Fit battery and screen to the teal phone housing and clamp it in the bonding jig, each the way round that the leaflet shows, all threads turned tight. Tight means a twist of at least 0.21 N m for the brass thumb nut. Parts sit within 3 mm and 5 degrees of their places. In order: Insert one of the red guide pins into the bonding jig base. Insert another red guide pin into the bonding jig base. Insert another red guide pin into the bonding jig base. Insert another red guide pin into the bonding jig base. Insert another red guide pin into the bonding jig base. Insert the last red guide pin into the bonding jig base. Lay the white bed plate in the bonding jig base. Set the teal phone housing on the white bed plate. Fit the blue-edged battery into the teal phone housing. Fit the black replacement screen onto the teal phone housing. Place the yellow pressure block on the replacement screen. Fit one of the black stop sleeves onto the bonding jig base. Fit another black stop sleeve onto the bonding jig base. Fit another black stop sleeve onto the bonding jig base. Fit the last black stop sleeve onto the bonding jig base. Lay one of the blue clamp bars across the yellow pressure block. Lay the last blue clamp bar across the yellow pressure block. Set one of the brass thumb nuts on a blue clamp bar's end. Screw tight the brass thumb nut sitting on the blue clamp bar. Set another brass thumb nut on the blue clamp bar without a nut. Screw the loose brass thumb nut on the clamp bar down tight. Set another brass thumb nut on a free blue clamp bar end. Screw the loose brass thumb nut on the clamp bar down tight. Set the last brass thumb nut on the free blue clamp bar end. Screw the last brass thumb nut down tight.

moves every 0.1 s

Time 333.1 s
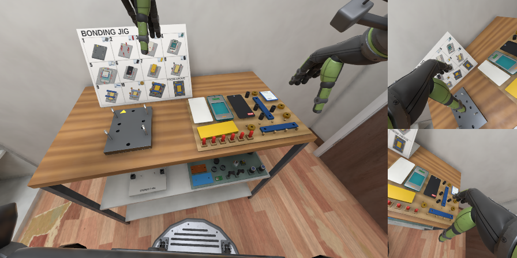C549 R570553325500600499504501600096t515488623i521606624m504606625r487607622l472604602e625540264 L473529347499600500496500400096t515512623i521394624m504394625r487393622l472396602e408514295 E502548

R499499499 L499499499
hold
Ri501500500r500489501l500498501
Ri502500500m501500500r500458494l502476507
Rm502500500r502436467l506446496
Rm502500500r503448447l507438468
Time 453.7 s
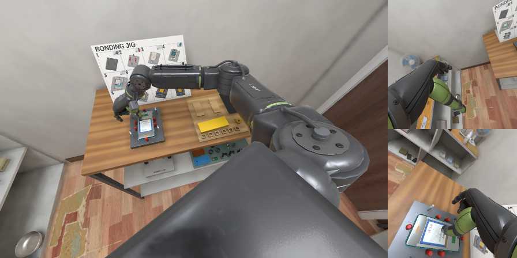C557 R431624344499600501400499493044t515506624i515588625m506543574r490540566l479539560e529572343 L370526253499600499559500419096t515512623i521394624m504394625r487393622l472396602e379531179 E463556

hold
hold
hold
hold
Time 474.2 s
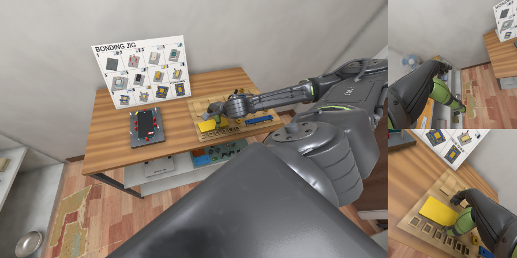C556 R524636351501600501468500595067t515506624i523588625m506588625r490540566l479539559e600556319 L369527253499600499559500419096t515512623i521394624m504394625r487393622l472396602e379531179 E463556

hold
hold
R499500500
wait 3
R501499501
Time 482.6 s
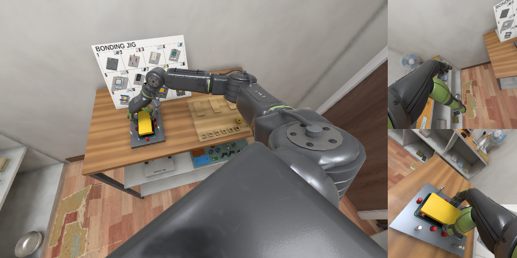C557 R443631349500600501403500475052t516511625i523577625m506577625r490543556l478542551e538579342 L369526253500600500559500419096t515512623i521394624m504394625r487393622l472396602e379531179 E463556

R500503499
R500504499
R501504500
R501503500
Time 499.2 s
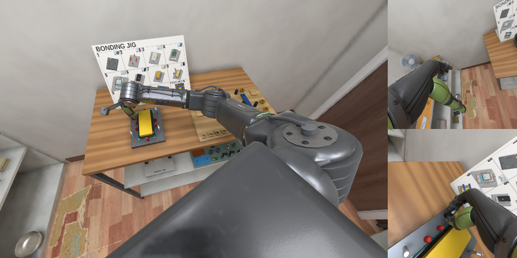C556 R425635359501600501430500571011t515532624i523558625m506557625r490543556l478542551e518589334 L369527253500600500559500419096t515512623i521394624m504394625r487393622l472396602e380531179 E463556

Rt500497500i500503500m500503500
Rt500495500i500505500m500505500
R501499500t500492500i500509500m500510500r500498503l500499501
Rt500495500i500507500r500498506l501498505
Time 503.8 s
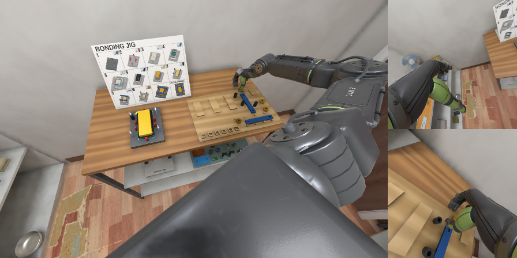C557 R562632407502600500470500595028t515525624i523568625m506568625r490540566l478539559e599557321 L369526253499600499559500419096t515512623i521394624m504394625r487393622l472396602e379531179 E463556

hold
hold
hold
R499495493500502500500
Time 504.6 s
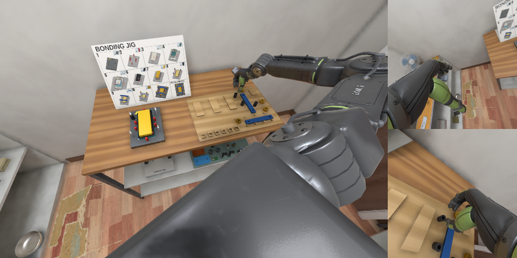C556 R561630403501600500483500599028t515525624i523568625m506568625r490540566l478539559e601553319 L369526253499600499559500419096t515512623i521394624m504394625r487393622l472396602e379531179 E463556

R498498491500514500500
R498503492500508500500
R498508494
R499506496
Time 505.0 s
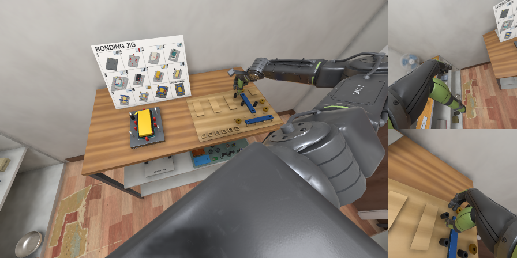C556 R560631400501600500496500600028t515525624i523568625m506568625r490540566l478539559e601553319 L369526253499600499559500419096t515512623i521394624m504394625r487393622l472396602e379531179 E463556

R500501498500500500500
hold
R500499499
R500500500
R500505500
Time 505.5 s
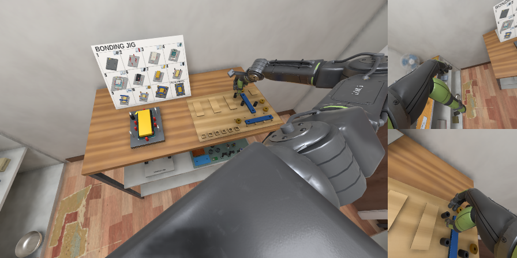C556 R560632400502600500496500600028t515525624i523568625m506568625r490540566l478539559e601553319 L369526253499600499559500419096t515512623i521394624m504394625r487393622l472396602e379531179 E463556

R500510500
R500511499
R500510499
R500505499
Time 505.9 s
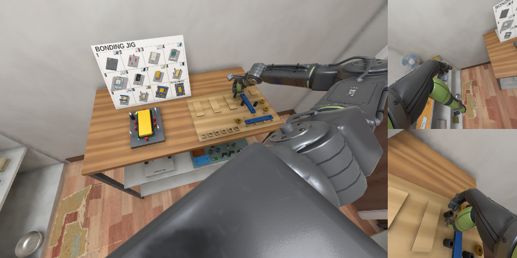C557 R560637400501600500496500600028t515525624i523568625m506568625r490540566l478539559e600556320 L369526253499600499559500419096t515512623i521394624m504394625r487393622l472396602e379531179 E463556

hold
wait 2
Rt500505500i500496500m500495500
hold
Rt500505500i500496500m500495500
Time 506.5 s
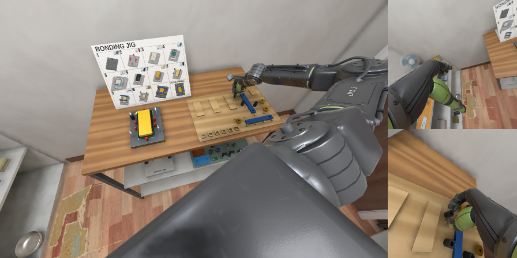C556 R560637400501600500496500600022t515529624i524565625m506565625r490540566l478539559e600556320 L369526253499600499559500419096t515512623i521394624m504394625r487393622l472396602e379531179 E463556

R500499499t500505500i500496500m500495500
Ri500496500m500495500
Rt500504500i500496500m500495500
Rt501500500i500496500m500499500
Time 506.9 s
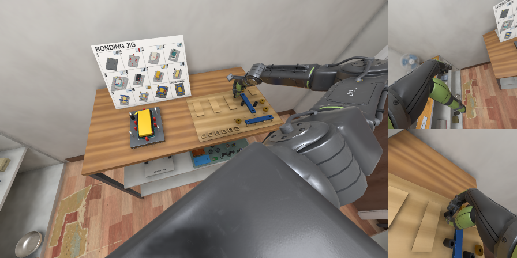C556 R560637400501600500496500600014t515532625i524561625m506560626r490540566l478539559e600556320 L369526253499600499559500419096t515512623i521394624m504394625r487393622l472396602e379531179 E463556

Ri500496500
Rt500502499i500499500m500498499
Rt500509498i500499499m500496498
Rt501513496i499497498m500494497r500500497l501500497
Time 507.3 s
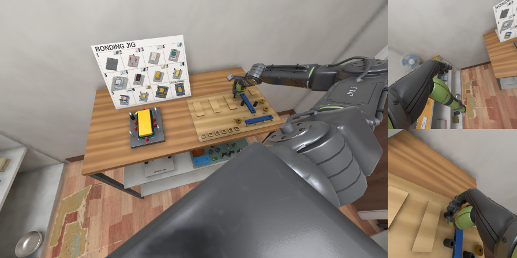C556 R560637400501600500496500600012t515532624i524559625m506559625r490540566l478539559e600556320 L369526253499600499559500419096t515512623i521394624m504394625r487393622l472396602e379531179 E463556

Rt501512497m500494498
R500497499i499495499r500500497
R500489499r500500497l501501497
R497480499r500500497
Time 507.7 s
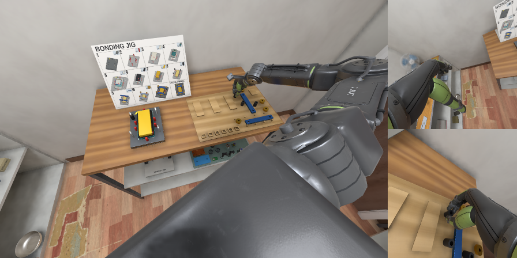C557 R560636400501600500496500600010t515534624i524560625m507559626r490540562l479539556e600555319 L369526253499600499559500419096t515512623i521394624m504394625r487393622l472396602e379531179 E463556

R485477494t501511497i499495498m499493497
R470479489r500500497l500500498
R459483487i499495498l500500498
R454487485500501500500t501513496r500501497l500500498
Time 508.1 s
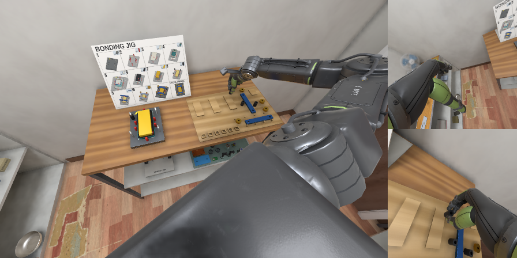C556 R549628397501600500496500600010t515534624i524559625m506558626r490540559l479540553e600555320 L369526253499600499559500419096t515512623i521394624m504394625r487393622l472396602e379531179 E463556

R452490484t501514495i499494498m500493496l500501498
R452491483e483519514
R452492483500501500500r499501499e479520516
R452492484l500501499e475522517
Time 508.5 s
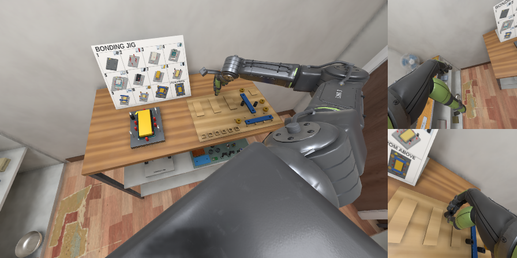C556 R528624390501600501498500600010t515534624i524559625m506558625r490541557l479541551e593564326 L369526253499600499559500419096t515512623i521394624m504394625r487393622l472396602e379531179 E463556

R452492484
R452492484r500502499
R452492483
R452492483500501500500
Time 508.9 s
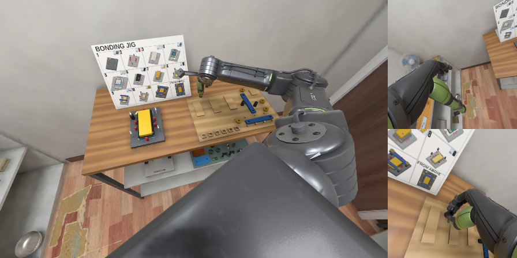C557 R507621383501600500498500600010t515534624i524559625m506558625r490543556l478542551e579574333 L369526253499600499559500419096t515512623i521394624m504394625r487393622l472396602e379531179 E463556

R452492483
R452493484
R453493484e455510511
R453492484e453507509
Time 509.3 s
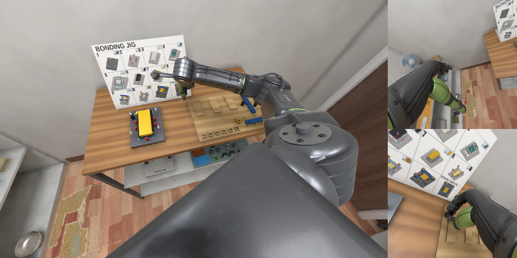C557 R486619377501600500499500600010t515534624i524559625m506558625r490543556l478542550e560580339 L369526253499600499559500419096t515512623i521394624m504394625r487393622l472396602e379531179 E463556

R453492484500501500500e452506507
R453494483e451505504
R455496484
R459497486
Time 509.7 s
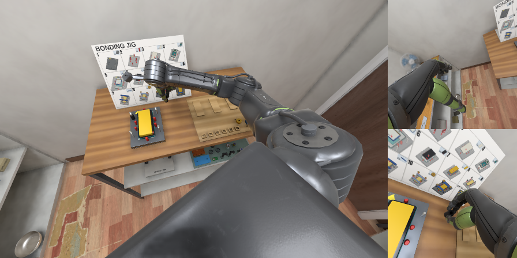C557 R465616370502600500500500600010t515534624i524559625m506558625r490543556l478542550e540582340 L369526253500600499559500419096t515512623i521394624m504394625r487393622l472396602e379531179 E463556

R467501488
R475505491
R486509495
R496511498500501501500
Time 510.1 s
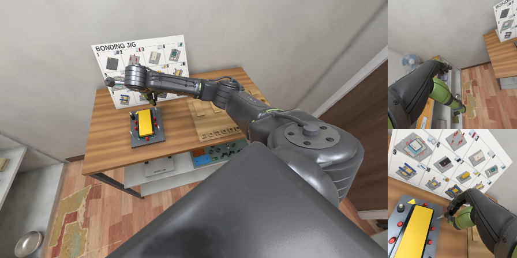C556 R454618366502600500500500600010t515534624i524559625m506558625r490543556l478542550e528584339 L369526253500600500559500419096t515512623i521394624m504394625r487393622l472396602e380531179 E463556

R501507500
hold
R501499499
R501499499t500513496i499493498m500493497
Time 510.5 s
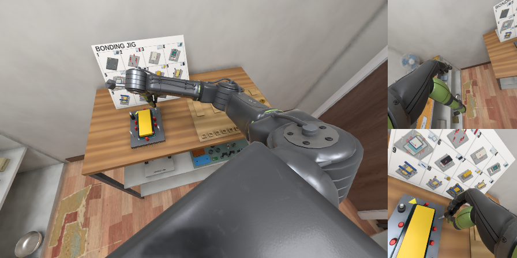C557 R453620366501600500501500600010t515534624i524559625m506558625r490543556l478542550e528585338 L369526253499600499559500419096t515512623i521394624m504394625r487393622l472396602e379531179 E463556

hold
hold
R503499501
hold
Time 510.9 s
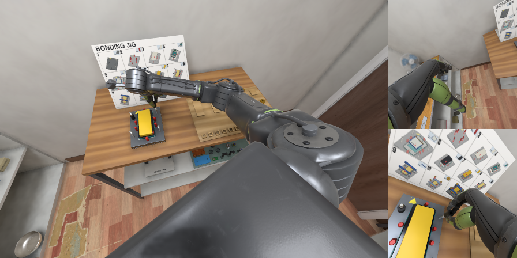C556 R454620367501600500501500600010t515534624i524559625m506558625r490543556l478542550e528585338 L369526253500600500559500419096t515512623i521394624m504394625r487393622l472396602e380531179 E463556

hold
hold
R502501500
R502503500
R502504500
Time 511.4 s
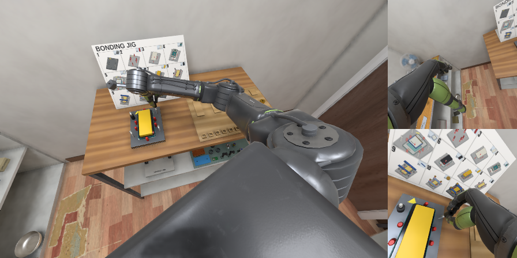C556 R454621367501600500501500600010t515534624i524559625m506558625r490543556l478542550e529585338 L369526253500600500559500419096t515512623i521394624m504394625r487393622l472396602e380531179 E463556

R501503499
R501502499
R501501500
R501501500
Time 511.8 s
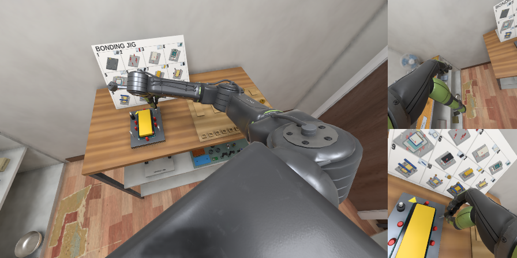C556 R454623366501600500501500600010t515534624i524559625m506558625r490543556l478542550e529586338 L369526253500600500559500419096t515512623i521394624m504394625r487393622l472396602e380531179 E463556

hold
R501500500
R501501500
R501502500
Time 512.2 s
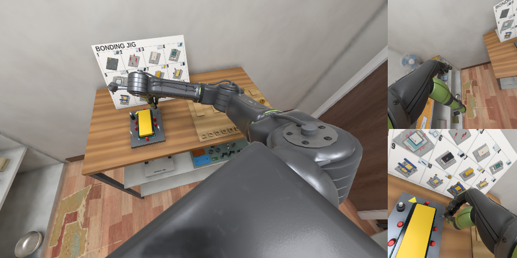C556 R454624367501600500501500600010t515534624i524559625m506558625r490543556l478542550e529586338 L369526253500600500559500419096t515512623i521394624m504394625r487393622l472396602e380531179 E463556

R502503499
R502504499
R502505500
R501505500
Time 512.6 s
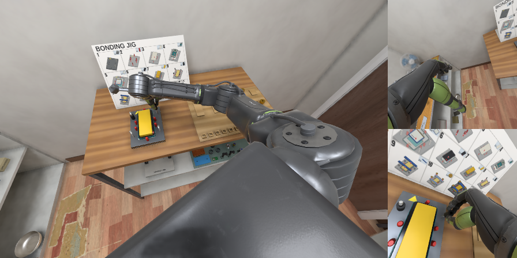C556 R454625366501600500501500600010t515534624i524559625m506558625r490543556l478542550e529587337 L369526253500600500559500419096t515512623i521394624m504394625r487393622l472396602e380531179 E463556

R501505500
R501505499
R501505499
R501505500e501498501
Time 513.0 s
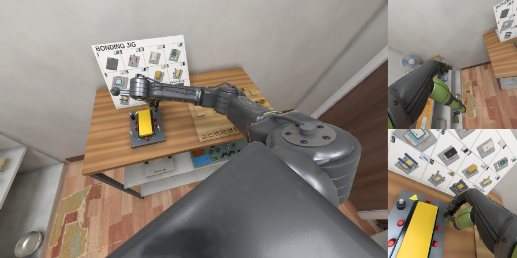C556 R454628366501600500501500600010t515534624i524559625m506558625r490543556l478542550e529588337 L369526253500600500559500419096t515512623i521394624m504394625r487393622l472396602e380531179 E463556

R502504500e501498501
R502504500
R501505499
R501505500t502514496
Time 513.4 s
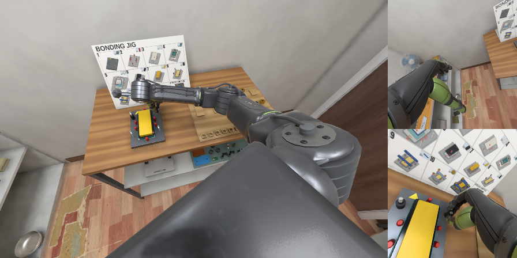C556 R454631366501600500501500600010t515534624i524559625m506558625r490543556l478542550e530588337 L369526253500600500559500419096t515512623i521394624m504394625r487393622l472396602e379531179 E463556

R501505500
R501505500
R501504500
R501504500
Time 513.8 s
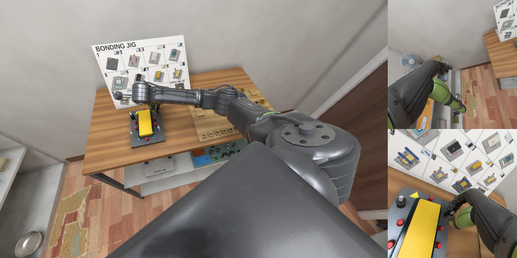C556 R454633366501600500501500600010t515534624i524559625m506558625r490543556l478542550e530589336 L369526253500600500559500419096t515512623i521394624m504394625r487393622l472396602e379531179 E463556

R501505499
R501505499
hold
hold
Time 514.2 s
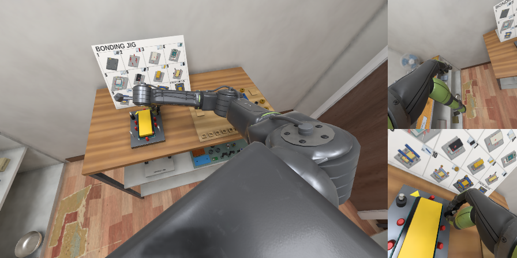C556 R454635366501600500501500600010t515534624i524559625m506558625r490543556l478542550e529590336 L369526253500600500559500419096t515512623i521394624m504394625r487393622l472396602e379531179 E463556

Rt501512496i498494498m500494498
Rt500505499i499497499m500498499
Rt500499500i500501500m500501500
Rt500497500i501503500m500503500
Rt500496500i500505500m500505500
Rt500492500i500508500m500509500r500498504l501498502
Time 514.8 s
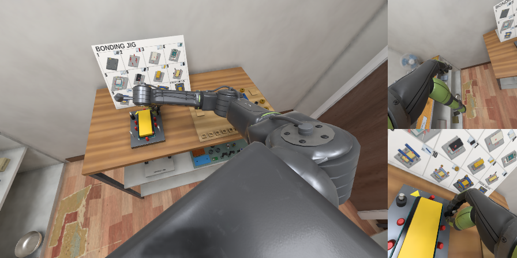C556 R454635366501600500501500600017t515530625i524563625m507563625r490543556l478542550e530590335 L369526253500600499559500419096t515512623i521394624m504394625r487393622l472396602e380531179 E463556

Rt500494500m500507500r500499503l500498505
Rm500504500r500498507l500499504
Rl500499506
Rr500500504
